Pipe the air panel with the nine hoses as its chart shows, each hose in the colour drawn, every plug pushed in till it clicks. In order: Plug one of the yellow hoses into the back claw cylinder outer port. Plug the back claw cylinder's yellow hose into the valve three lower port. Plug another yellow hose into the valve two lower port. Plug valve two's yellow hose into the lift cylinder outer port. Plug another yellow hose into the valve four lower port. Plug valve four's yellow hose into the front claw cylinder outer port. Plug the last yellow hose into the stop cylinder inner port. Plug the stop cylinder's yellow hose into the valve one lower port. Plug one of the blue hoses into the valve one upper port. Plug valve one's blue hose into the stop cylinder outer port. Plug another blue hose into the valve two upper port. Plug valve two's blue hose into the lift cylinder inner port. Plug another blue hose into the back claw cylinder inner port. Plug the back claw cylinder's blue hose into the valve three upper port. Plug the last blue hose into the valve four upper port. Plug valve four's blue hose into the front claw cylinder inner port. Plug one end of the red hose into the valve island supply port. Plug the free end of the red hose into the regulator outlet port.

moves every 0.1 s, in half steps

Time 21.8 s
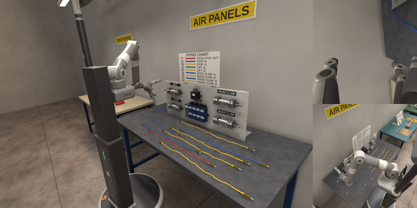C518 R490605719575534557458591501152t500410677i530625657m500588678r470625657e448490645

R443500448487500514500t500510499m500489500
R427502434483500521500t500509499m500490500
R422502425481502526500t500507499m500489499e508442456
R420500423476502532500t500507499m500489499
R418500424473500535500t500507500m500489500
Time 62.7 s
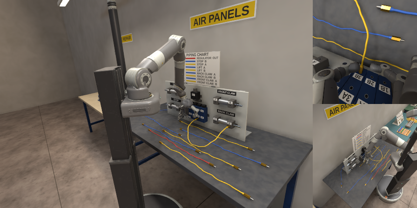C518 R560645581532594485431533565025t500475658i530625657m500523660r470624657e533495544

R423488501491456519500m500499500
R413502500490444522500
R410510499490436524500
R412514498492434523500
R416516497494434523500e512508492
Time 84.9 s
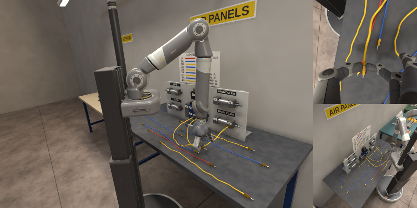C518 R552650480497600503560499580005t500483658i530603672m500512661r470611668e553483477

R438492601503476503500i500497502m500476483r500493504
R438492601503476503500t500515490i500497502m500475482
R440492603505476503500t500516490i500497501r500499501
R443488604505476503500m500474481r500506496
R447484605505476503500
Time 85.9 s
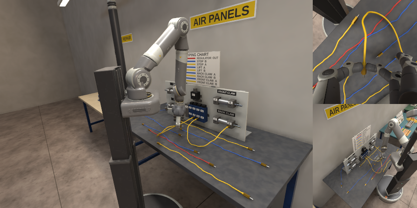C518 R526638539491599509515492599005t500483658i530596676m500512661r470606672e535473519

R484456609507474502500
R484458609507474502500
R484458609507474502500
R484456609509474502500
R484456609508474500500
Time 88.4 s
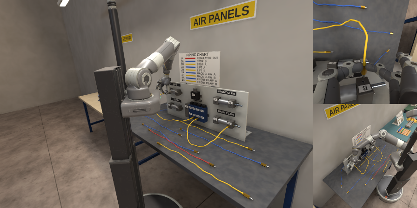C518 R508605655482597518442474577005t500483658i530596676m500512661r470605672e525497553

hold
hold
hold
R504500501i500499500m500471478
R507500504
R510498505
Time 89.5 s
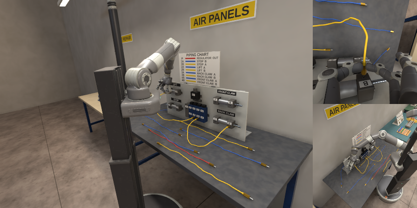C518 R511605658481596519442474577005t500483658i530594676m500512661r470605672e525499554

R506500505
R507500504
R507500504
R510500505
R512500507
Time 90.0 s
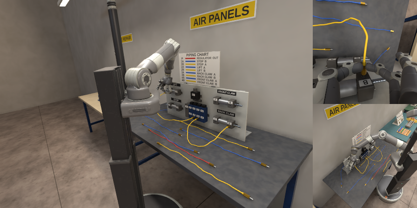C518 R512605658482597519442474577005t500483658i530594676m500511661r470605672e525500554

R515498508
R510500505
hold
hold
R514500506
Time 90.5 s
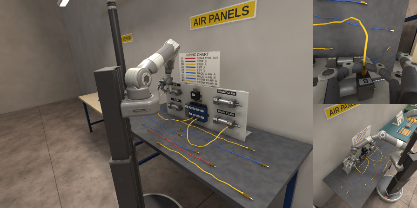C518 R512605659481597518442474577005t500483658i530594676m500512661r470605672e525501555

R520498511
R523498514
R525500516
R528500517t500518488m500472479
R530500516
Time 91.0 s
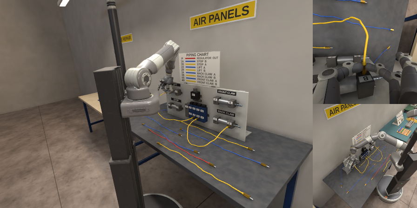C518 R514605660481596518442474578005t500483658i530594676m500511661r470605672e525503556

hold
R523500514
hold
hold
R517500510t500509495m500485491r500501499
R510500505t500499500m500499500r500501500
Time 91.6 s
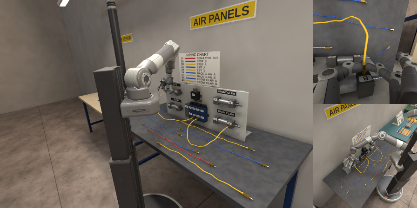C518 R514605660481596518442474578005t500483658i530594676m500511661r470604673e525503556

R505500503t500498500m500501500r500501500
R499498498t500497500m500503500
R496486493t500496500m500504500
R499470490t500493500i500509496m500510500r500505497
R505456490i500516491m500509499r500512491
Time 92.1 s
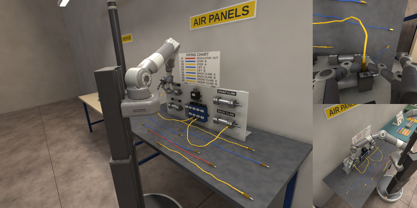C518 R515601659482596519442474577018t500477658i530599674m500518661r470608671e525499554

R509446487i500517491r500509494
R512428484i500516490r500512490
R515412479i500513491r500510492
R516396477t500501500i500511491r500508493e501452466
R517388472t500501500r500505496e498448463
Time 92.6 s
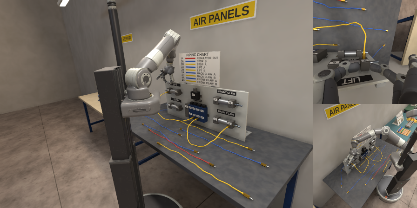C518 R518577654482596519442474577024t500475658i530621660m500523660r470623659e525487546

R517386464e494442458
R511390453498502501500i500502498r500503497e492438450
R500410429496506501500r500502498e491432434
R489434405494510502500
R480462389494514502500r500503497
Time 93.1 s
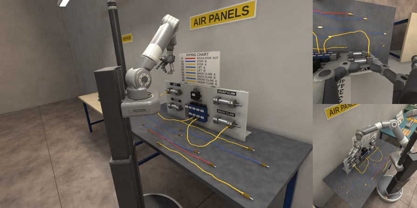C518 R519553635483597519447475581024t500476658i530624657m500523660r470623659e523468528

R476486382494514502500r500503497
R473498379492514502500
R474500381492516502500
R474500381492518502500
R474500381492518502500
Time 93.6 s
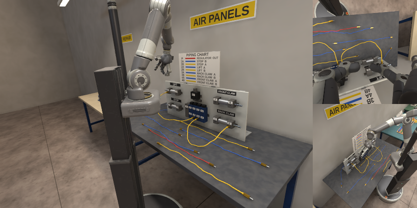C518 R511552602485597517461478589024t500476658i530624657m500523660r470622659e509449502

R476500397492516502500
R479500414492514502500
R482500424492514502500
R485500427494512502500
R488502429494512502500
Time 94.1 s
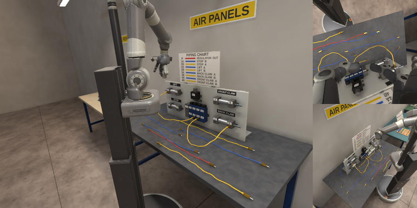C518 R506552579487598515474482595024t500476658i530624657m500523660r470622659e479439490

R489502432494512502500e395498497
R494500429494512502500e407504489
R508498406494518502500e406510486
R524498389494522500500e418512482
R541498388492524500500e464506475
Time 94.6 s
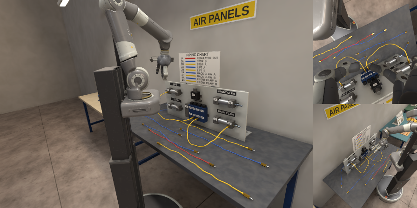C518 R509552554489598514490485598024t500476658i530624657m500523660r470622659e450441487

R561500393492524502500e498500478
R573502400492524502500
R575502401490526501500
R574502402489526499500
R575500401491524498500
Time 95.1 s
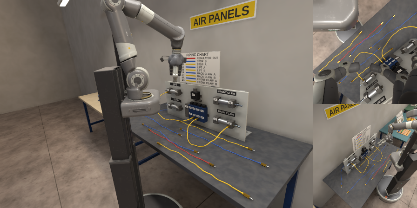C518 R528552526490599511514491599024t500476658i530624657m500523660r470622659e451441485

R577500401491524498500
R580504402491526498500
R582510410491526498500
R589520420493524498500
R598536436493524498500
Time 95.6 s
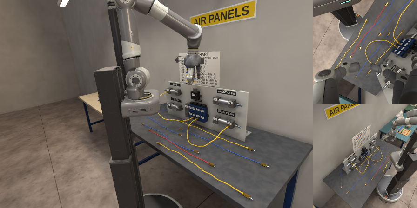C518 R550555502493599508537495593024t500476658i530624657m500523660r470622659e467439485

R604548451493524496500
R606558469493524496500
R605564482494522495500
R606566486494522495500
R606568486494522495500
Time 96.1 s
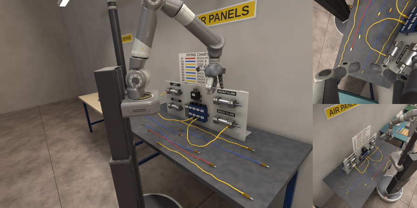C518 R579572494494600504557500582024t500476658i530624657m500523660r470622659e501443480

R605568488496520495500
R605568488496520495500
R604566486496520495500
R605568488498518494500
R607568488498516494500
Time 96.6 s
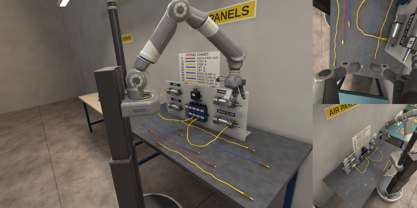C518 R607590490497600502571501570024t500476658i530624657m500523660r470622659e530458478

R603572489496516495500
R597580491496514495500
R586588496498512494500
R569602501498512494500i500499501
R554612507498508494500i500503498
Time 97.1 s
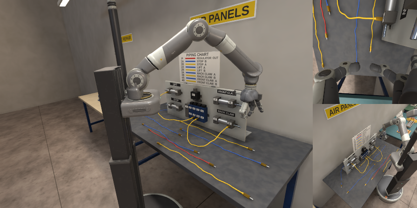C518 R630614489498600500580501561024t500476658i530623658m500523660r470622659e552482480

R537620512499504496500
R525622516
R521622515
R518618513
R517604514
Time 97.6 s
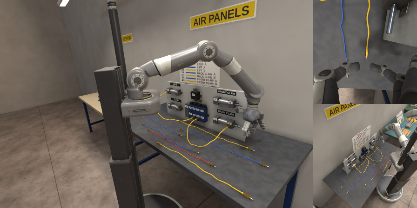C518 R637646492498600500580501560024t500476658i530625657m500523660r470622659e564508483

R512580511
R506542507
hold
hold
R498502501
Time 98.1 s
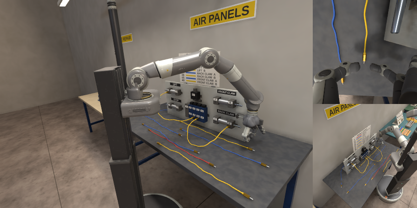C518 R638653493500600500580500560024t500476658i530625657m500523660r470622659e567517484

hold
hold
R497532503
R495562506
R495568506499502498500
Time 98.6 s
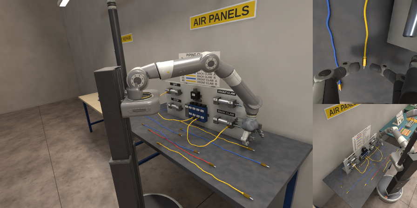C518 R638662494500600500580500559024t500476658i530625657m500523660r470622659e567523484

R499554502
R496542501
R500534500
R500520500
R500506500
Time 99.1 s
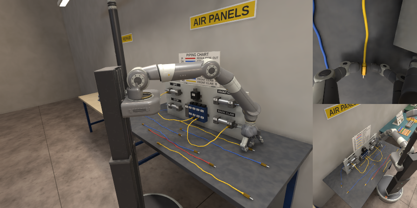C518 R637672494500600500581500559024t500476658i530625657m500523660r470622659e568532485

hold
hold
hold
Rt500504500m500496500r500502498
Rt500505500m500495500
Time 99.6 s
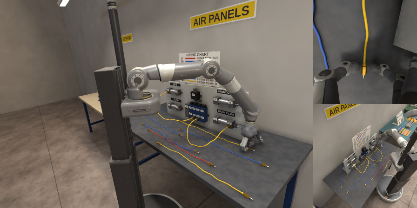C518 R637672494501600500581500559021t500477658i530625657m500521660r470622660e568532485

Rm500495500
Rt500504500m500495500r500503497
Rt500503500m500495500
Rt500503500m500495500
Rt500504500m500495500
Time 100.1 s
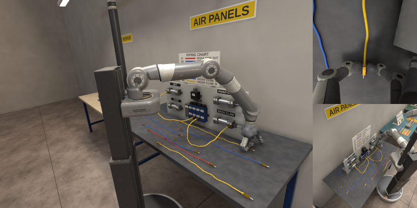C518 R637672494501600500581500559008t500482658i530625657m500514660r470621660e568532485

Rt500504500m500495500
Rt500500499m500499499
Rt500502498i500498501m500495497r500502498
Rt500504497i500497503m500493496r500501499
Ri500497503r500501499
Ri500494505r500501499
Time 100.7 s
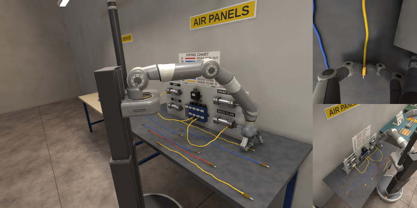C518 R637672494501600500581500559006t500483658i530622659m500513660r470619662e568532485

Ri500497503m500492496r500500499
Rt500505497m500491496
hold
Rt500506497i500501499m500490495r500503498
hold
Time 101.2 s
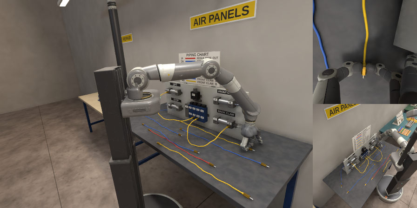C518 R637672494501600500581500559006t500483658i530617664m500512660r470615665e568532485

Rt500507496m500489493r500503498
Rt500508496i500501499m500488493
hold
R500496500t500509495m500486492r500499500
R500482500500498500500
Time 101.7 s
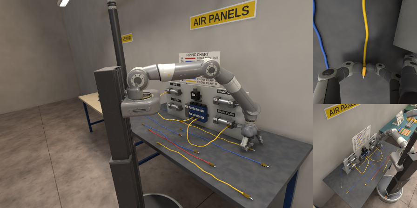C518 R637671494501600500581500559006t500483658i530614666m500512660r470616664e568531485

R499466498502496501500t500510495i500502499m500485491r500497502
R496452485502492501500t500510494m500484490r500494504
R489446468502490501500i500501499m500483490r500492505
R479442443502484501500
R471442421502480501500t500511493i500498501m500482489r500496503
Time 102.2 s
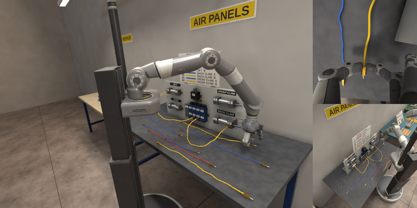C518 R634657485500600502574499568005t500483658i530614666m500512661r470608669e567518478

R468442405505476503500t500512493i500496502m500481488r500497502
R465442400507472504500i500495503r500497502
R464442396507470502500i500494504m500480487
R464442396509468502500t500513492i500493504m500479487r500498501
R465436400509466502500
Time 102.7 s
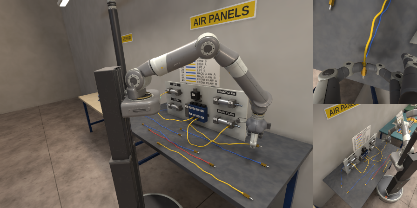C518 R624641458498600508551494586005t500483658i530606671m500512661r470605671e558501454

R469428407509464502500t500514491i500495502m500478485r500497501
R476410426509462502500
R485394448510462499500t500515491i500498501m500477484r500498501
R495384474510462499500i500498501m500476483r500498501
R502380493510462499500
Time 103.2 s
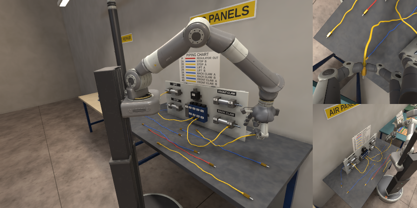C518 R619613443496599516517485597005t500484658i530601673m500512661r470601673e544487439

R507378504510460499500t500516489i500498502m500475482r500497502
R506376507512460499500
R506376507512462497500t500517489i500497502m500474481r500497502
R508376506512462497500
R509376508510462493500i500497501m500472480r500498501
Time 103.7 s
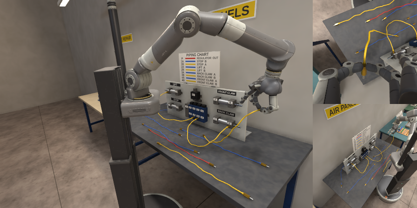C518 R620579445493597523479476595005t500484658i530598675m500512661r470598675e534476439

R507378508509464487500
R504376507507466481500t500518488i500498501m500472479r500498501
R505374509506468477500
R505376509503470476500
R504380507501470475500
